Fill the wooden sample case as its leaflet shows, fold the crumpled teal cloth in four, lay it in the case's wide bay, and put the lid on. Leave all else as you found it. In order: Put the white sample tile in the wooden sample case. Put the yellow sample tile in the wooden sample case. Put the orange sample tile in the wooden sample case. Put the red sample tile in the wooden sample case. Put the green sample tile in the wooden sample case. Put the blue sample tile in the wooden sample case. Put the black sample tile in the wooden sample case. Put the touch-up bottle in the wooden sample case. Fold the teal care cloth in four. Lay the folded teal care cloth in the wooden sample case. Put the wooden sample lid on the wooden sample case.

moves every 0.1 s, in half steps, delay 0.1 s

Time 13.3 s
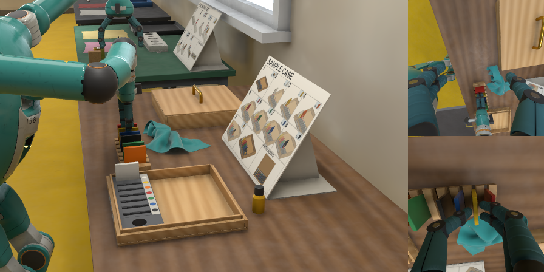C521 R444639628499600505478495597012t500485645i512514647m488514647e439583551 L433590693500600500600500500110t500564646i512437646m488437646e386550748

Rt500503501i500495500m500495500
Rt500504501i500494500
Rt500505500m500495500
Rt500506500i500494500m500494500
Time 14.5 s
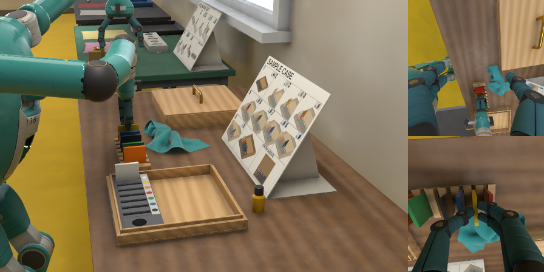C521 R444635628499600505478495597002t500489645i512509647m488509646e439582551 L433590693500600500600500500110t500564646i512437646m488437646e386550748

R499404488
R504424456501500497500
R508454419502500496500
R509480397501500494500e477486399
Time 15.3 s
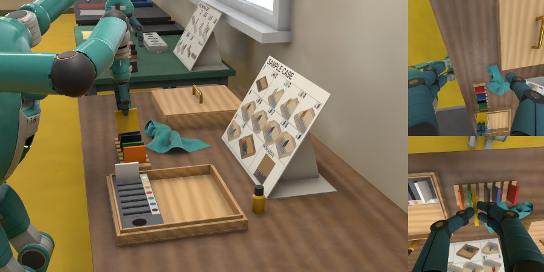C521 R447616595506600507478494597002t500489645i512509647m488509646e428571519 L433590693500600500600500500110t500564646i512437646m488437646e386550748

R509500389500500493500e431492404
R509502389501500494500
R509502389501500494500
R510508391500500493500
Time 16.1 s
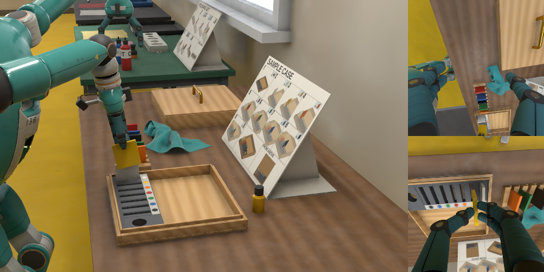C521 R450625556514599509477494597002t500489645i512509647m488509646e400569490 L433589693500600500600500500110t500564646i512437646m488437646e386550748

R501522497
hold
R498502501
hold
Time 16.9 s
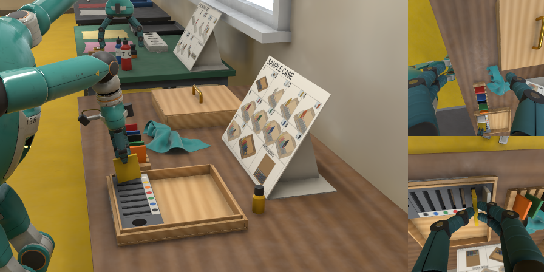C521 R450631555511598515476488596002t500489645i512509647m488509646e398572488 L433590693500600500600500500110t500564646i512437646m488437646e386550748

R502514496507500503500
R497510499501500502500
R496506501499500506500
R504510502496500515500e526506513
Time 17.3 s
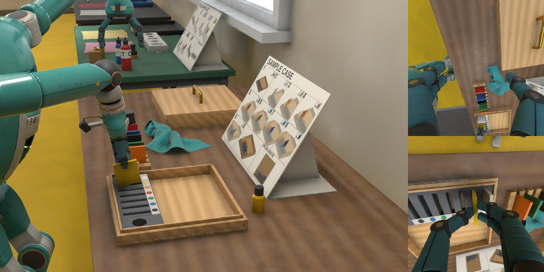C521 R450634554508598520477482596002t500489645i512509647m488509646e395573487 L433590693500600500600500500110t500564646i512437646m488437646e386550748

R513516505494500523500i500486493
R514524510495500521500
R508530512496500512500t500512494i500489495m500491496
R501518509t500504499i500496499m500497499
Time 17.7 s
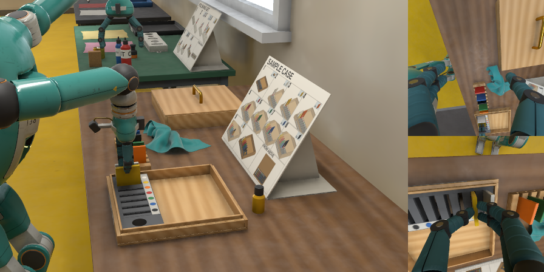C521 R452638555495598517479483596002t500489645i512509647m488509646e402576491 L433590693500600500600500500110t500564646i512437646m488437646e386550748

R499506503t500499500i500501500m500501500
Rt500497500i500502500m500502500
Rt500497500i500503500m500503500
Rt500497500
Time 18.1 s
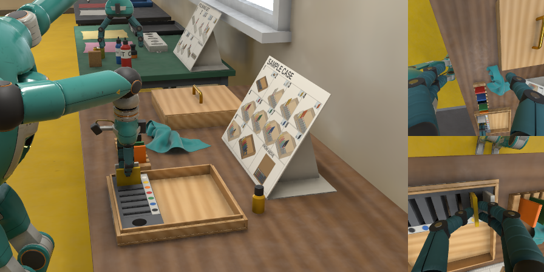C521 R452640556494598516479483596007t500487645i512511647m488511647e404578492 L433590693500600500600500500110t500564646i512437646m488437646e386550748

hold
Rt500499500i500503500m500501500
Rm500501500
hold
hold
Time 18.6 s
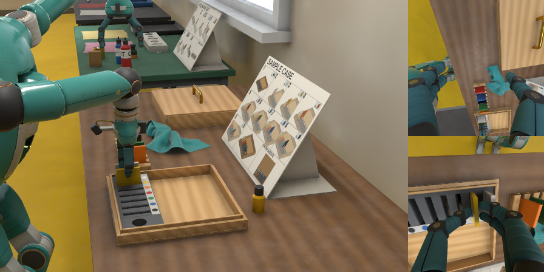C521 R452640556494598516479483596012t500485645i512514647m488513647e404578492 L433590693500600500600500500110t500564646i512437646m488437646e386550748

hold
R501468504
R500440514
R501446550496498498500
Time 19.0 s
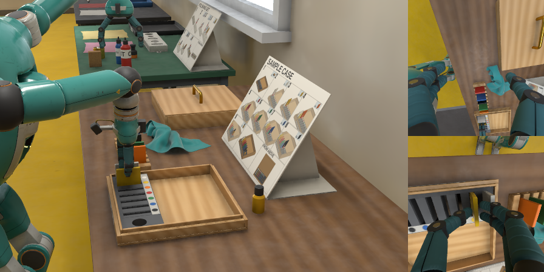C521 R452637556494598516480483596012t500485645i512515647m488514647e404577492 L433590693500600500600500500110t500564646i512437646m488437646e386550748

R501472589489498495500
R502484608487500495500
R501488611487500495500
R500506607491498497500e572506587
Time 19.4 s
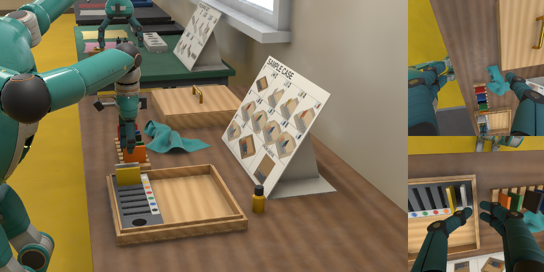C521 R452629572497599510478489597012t500485645i512515647m488514647e416577502 L433590693500600500600500500110t500564646i512437646m488437646e386550748

R501522597496498498500
R499520559499500498500
R500508522
hold
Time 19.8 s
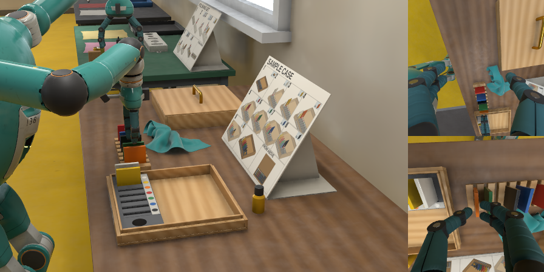C521 R452632591499600505477495597012t500485645i512515647m488514647e428579518 L433590693500600500600500500110t500564646i512437646m488437646e386550748

hold
hold
hold
R498516501
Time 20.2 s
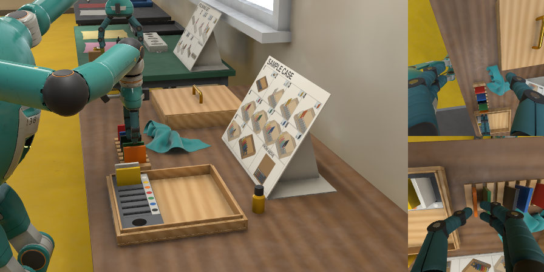C521 R453632591499600505478495597012t500485645i512515647m488514647e428579518 L433590693500600500600500500110t500564646i512437646m488437646e386550748

R498530501
R498528501
R501520502
R501518502
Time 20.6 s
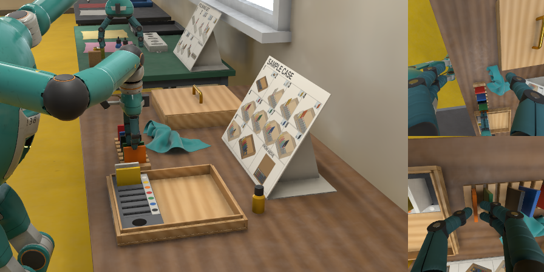C521 R452637591499600505477495597012t500485645i512515647m488514647e428581518 L433590693500600500600500500110t500564646i512437646m488437646e386550748

R500516500
R499510498
hold
hold
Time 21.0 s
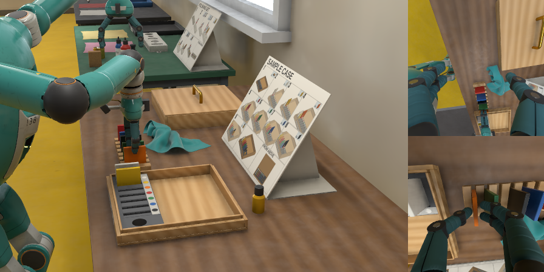C521 R452640591499600505477495597012t500485645i512515647m488514647e428583518 L433590693500600500600500500110t500564646i512437646m488437646e386550748

Rt500504500i500495499m500496500
Rt500505500i500494499m500495500
Rt500505500i500494500m500495500
Ri500495500m500495500
Rt500504499i500498499m500497499
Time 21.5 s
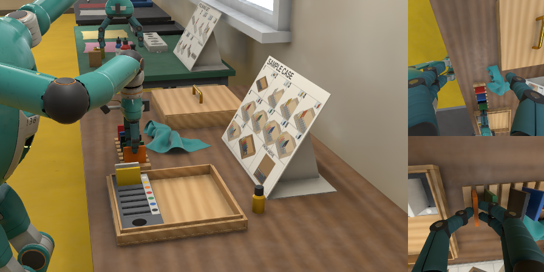C521 R452640591499600505477495597005t500488646i512511647m488511647e428583518 L433590693500600500600500500110t500564646i512437646m488437646e386550748

Rt500510495i500493496m500493496
Rt500516491i500489494m500489494
Rt500517491i500488494m500488494
R500496500i500488495m500487495
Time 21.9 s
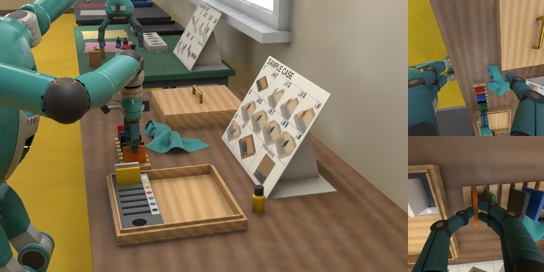C521 R452640591499600505477495597003t500490645i512510646m488510646e428583518 L433590693500600500600500500110t500564646i512437646m488437646e386550748

R500474500
R500448500
R500420500
R500406493
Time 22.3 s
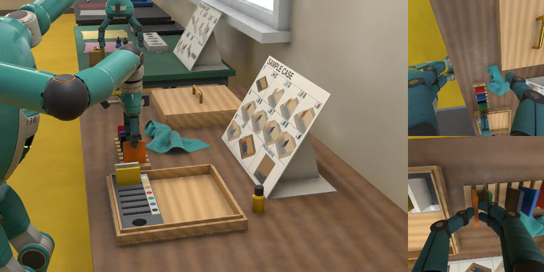C521 R452634591499600505478495597002t500490645i512510646m488509646e428581518 L433590693500600500600500500110t500564646i512437646m488437646e386550748

R501418466501500497500
R499442435501500494500
R496470410502500492500e443474425
R497490397502500489500e427480415
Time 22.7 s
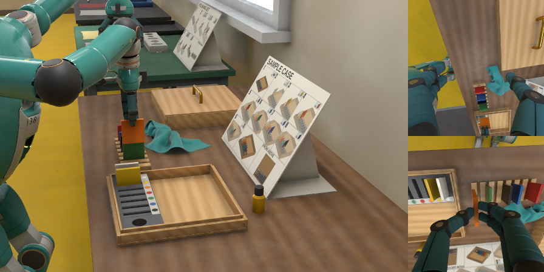C521 R452617584501600506477495597002t500490645i512510646m488509647e425572513 L433590693500600500600500500110t500564646i512437646m488437646e386550748

R498500395502500489500e417486419
R498502395502500489500e410482426
R498514399502500489500
R497530407502500492500
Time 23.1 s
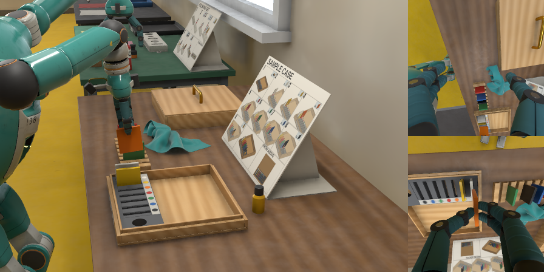C521 R452616562510599508477495597002t500490645i512510646m488509647e407568495 L433589693500600500600500500110t500564646i512437646m488437646e386549748

R499556438501500494500
R501576473
R500558493
R502522499
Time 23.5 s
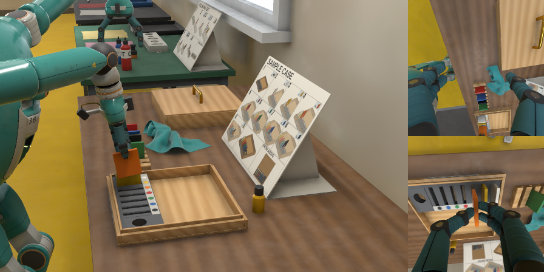C521 R451627548514599509477494597002t500490645i512510646m488509647e394569487 L433590693500600500600500500110t500564646i512437646m488437646e386550748

R500504500
hold
hold
hold
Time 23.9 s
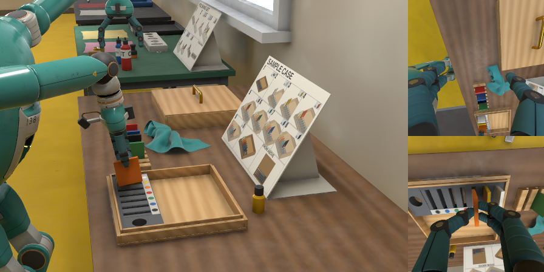C521 R451630548514599509477495597002t500490645i512510646m488509647e394570487 L433589693500600500600500500110t500564646i512437646m488437646e386549748

R499504496509498499500
R500508490517496500500
R500510486522494500500
R499512488520494498500
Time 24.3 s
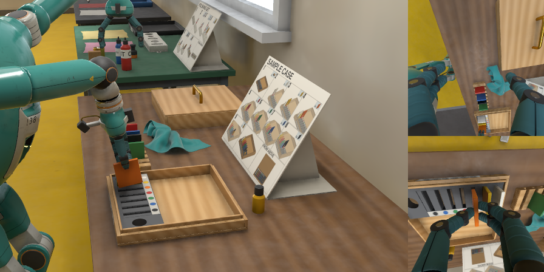C521 R451632547514598517475487596002t500490645i512510646m488509647e391569485 L433590693500600500600500500110t500564646i512437646m488437646e386549748

R500512493
R501512497504500499500 L500500500
R497510499501500502500
R494508499499500506500
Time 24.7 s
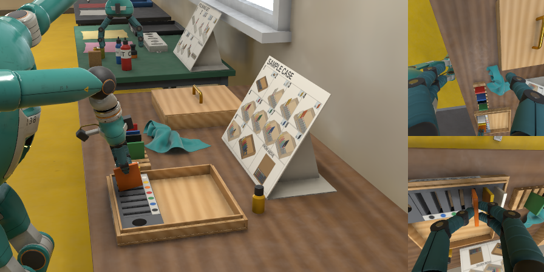C521 R451634546514596525473479594002t500490645i512510646m488509647e387568484 L433590693500600500600500500110t500564646i512437646m488437646e386549748

R504510502496500515500
R515516507494500523500
R513518508496500519500
R506516508497500509500
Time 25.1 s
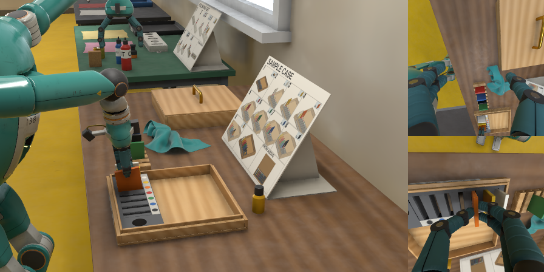C521 R453637547503597523475479595002t500490645i512510646m488509647e392572486 L433590693500600500600500500110t500564646i512437646m488437646e386549748

R500514507498500504500
R500514507499500503500t500511495i500490496m500490496
R501510504t500504499i500496499m500496499
Rt500499500i500501500m500501500
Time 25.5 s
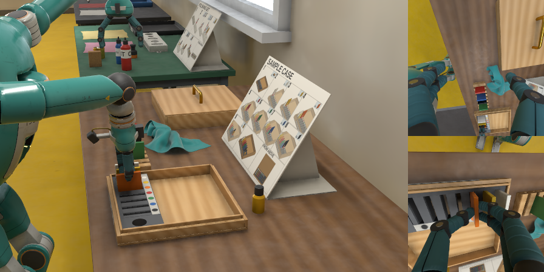C521 R453640548500598522476479595003t500490645i512510646m488510647e396575488 L433589693500600500600500500110t500564646i512437646m488437646e386549748

Rt500498500i500502500m500502500
Rt500497500i500503500m500503500
hold
Rt500498500
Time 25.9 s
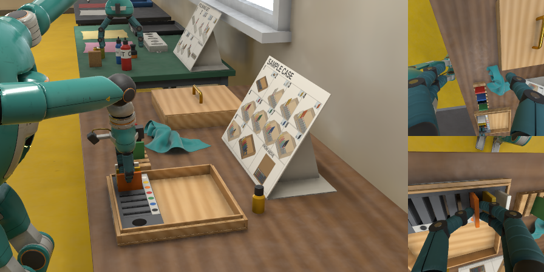C521 R453640548499598522476479595008t500487645i512513647m488513647e397576488 L433590693500600500600500500110t500564646i512437646m488437646e386550748

Rt500499500
Rm500501499
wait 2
Rt500499500
hold
R500496500
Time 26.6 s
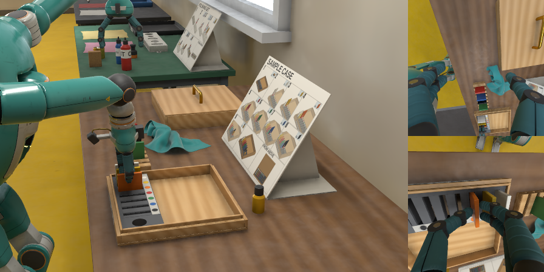C521 R453640548499598522476479595011t500486645i512514647m488514646e397576488 L433590693500600500600500500110t500564646i512437646m488437646e386549748

R499470503
R498446511
R495454542497500499500e525486515
R492478576494500502500i500501500e549502529
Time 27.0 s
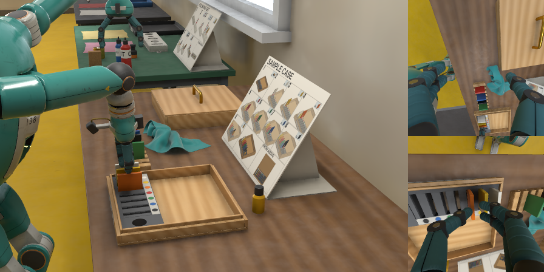C521 R453633550500598521476479595012t500485645i512514647m488514646e397574488 L433589692500600500600500500110t500564646i512437646m488437646e386549748

R488492596494500502500e564514541
R487492601496500501500
R484498603496500501500
R487494604494500499500
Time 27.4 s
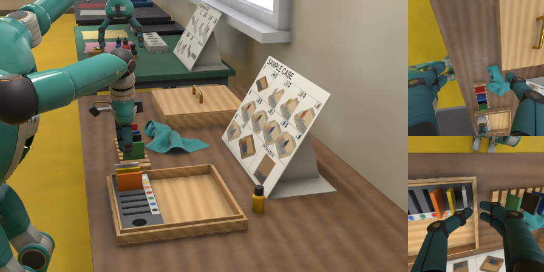C521 R450631570499599517476483596012t500485645i512515647m488514646e409576496 L433590693500600500600500500110t500564646i512437646m488437646e386550748

R487496604494502502500
R487496604494502502500
R485496602496500501500
R485496602496500501500e554496592
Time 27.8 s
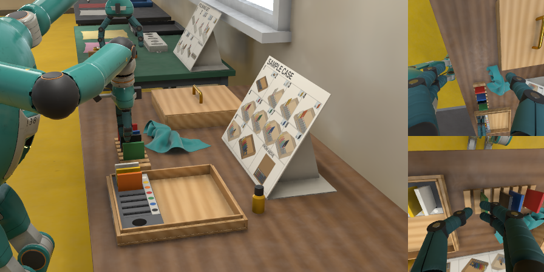C521 R447630593499599512477488597012t500485645i512515647m488514646e425579512 L433590693500600500600500500110t500564646i512437646m488437646e386550748

R485496602494500499500
R487494604494500499500
R485498602494500502500
R487500601494500502500
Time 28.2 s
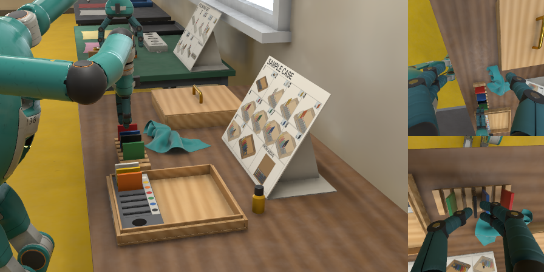C521 R444629615499600508477492597012t500485645i512515647m488514646e435578534 L433590693500600500600500500110t500564646i512437646m488437646e386550748

R486514597
R487526587
R493522553
R499508520
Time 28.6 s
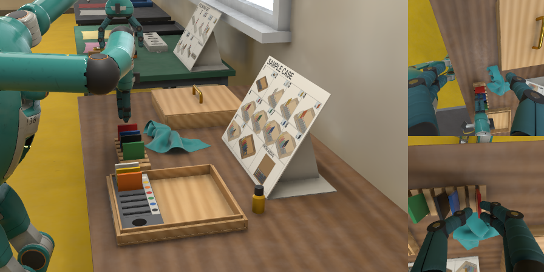C521 R442632634498600505477495597012t500485645i512515647m488514646e439579555 L433590693500600500600500500110t500564646i512437646m488437646e386550748

R501500502
R499500498
hold
hold
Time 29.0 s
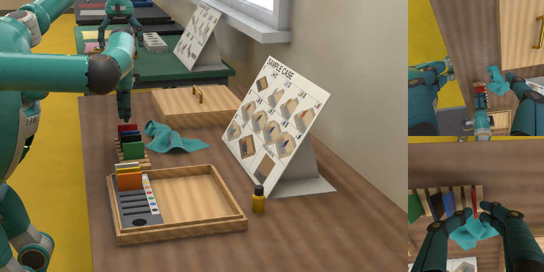C521 R442633635499600505477494597012t500485645i512515647m488514646e439580558 L433590693500600500600500500110t500564646i512437646m488437646e386550748

R502508499499502498500
R502518499
R500520500
R501518502
R501516502
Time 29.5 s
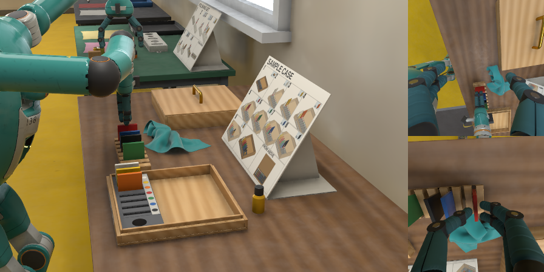C521 R442636635499600505478495597012t500485645i512515647m488514646e439581558 L433590693500600500600500500110t500564646i512437646m488437646e386550748

R500516500
R500510500
hold
hold
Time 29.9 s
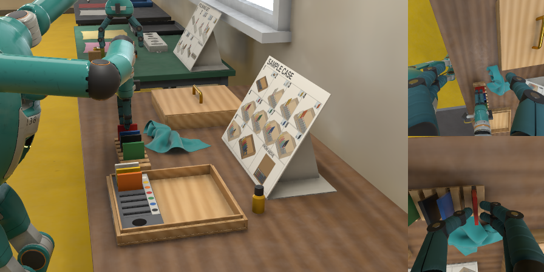C521 R442639635499600505478495597012t500485645i512515647m488514646e439583558 L433590693500600500600500500110t500564646i512437646m488437646e386550748

Rt500503500i500495499m500497500
Rt500504500i500494499m500496500
Ri500494500
Rt500504500i500495500m500496500
Rt500499500i500501500m500495500
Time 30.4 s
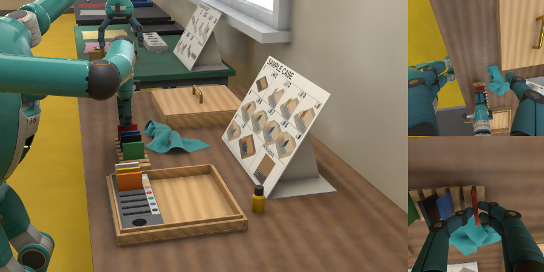C521 R442639635499600505478495597006t500488645i512511647m488512646e439583558 L433590693500600500600500500110t500564646i512437646m488437646e386550748

Rt500502499i500497499m500498499
Rt500509496i500492497m500494497
Rt500516493i500488495m500491495
R500496500t500517492i500487494m500489495
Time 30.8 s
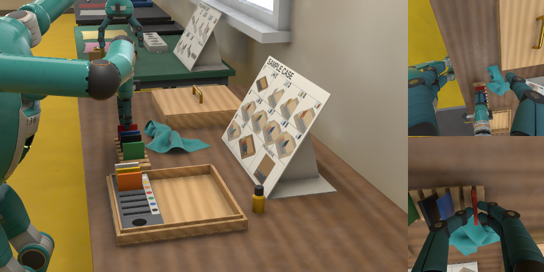C521 R442639635499600505478495597004t500488645i512509647m488510646e439583558 L433590693500600500600500500110t500564646i512437646m488437646e386550748

R500474500
R499444498i500487494m500488495
R501416497e502446499
R502404489
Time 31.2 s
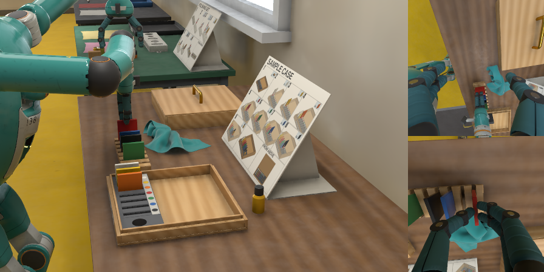C521 R442633635499600505478495597002t500489645i512509646m488509646e439580558 L433590693500600500600500500110t500564646i512437646m488437646e386550748

R505422458501500497500
R509452421
R513478399501500497500
R513494392501500494500
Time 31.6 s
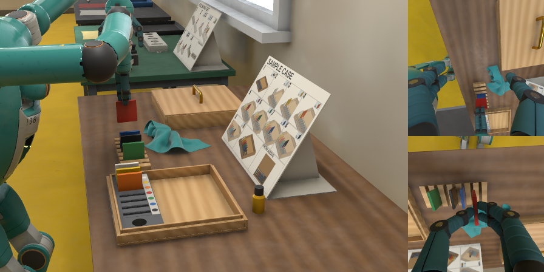C521 R443617626501600505478495597002t500489645i512509646m488509646e439571550 L433590693500600500600500500110t500564646i512437646m488437646e386550748

R513502392501500494500
R513500392499500496500
R513500392499500496500e454492401
R514502390499500496500
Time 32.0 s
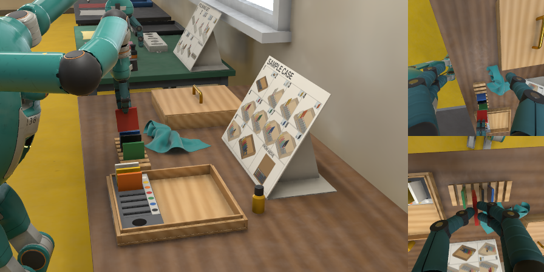C521 R446616603505600507478495597002t500489645i512509646m488509646e432572527 L433590693500600500600500500110t500564646i512437646m488437646e386550748

R514502390501500494500
R513500392
R513500392499500496500
R513500392499500496500
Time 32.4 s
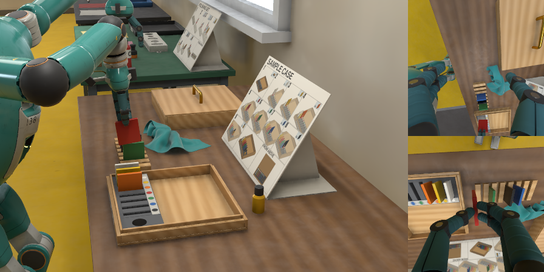C521 R449616579508599508477494597002t500489645i512509646m488509646e419570506 L433590692500600500600500500110t500564646i512437646m488437646e386550748

R513500392501500494500
R513502389501500494500
R513510392501500494500e416478451
R512524402499500496500e426478463
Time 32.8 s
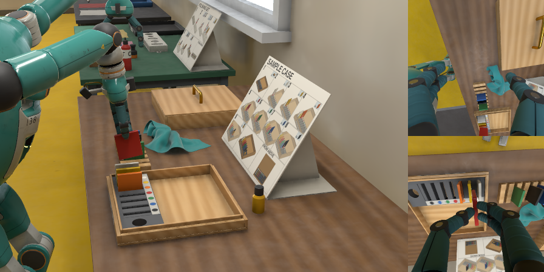C521 R451616556512599509477494597002t500489645i512509646m488509646e401568491 L433590693500600500600500500110t500564646i512437646m488437646e386550748

R507556437
R504580471499500498500
R502560492
R501524497
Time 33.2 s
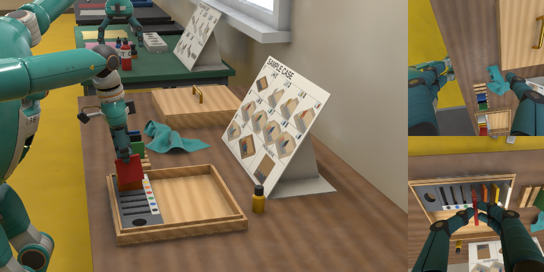C521 R453627541514599509477495597002t500489645i512509646m488509646e391567485 L433590693500600500600500500110t500564646i512437646m488437646e386550748

hold
hold
hold
hold
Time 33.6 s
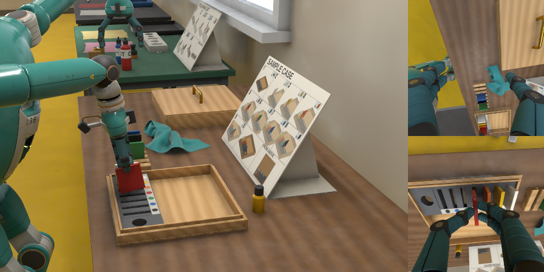C521 R453630541514599508477495597002t500489645i512509646m488509646e390568485 L433589693500600500600500500110t500564646i512437646m488437646e386550748

R504506495509502506500
R509512492515502514500
R507516493511502512500
R501516497
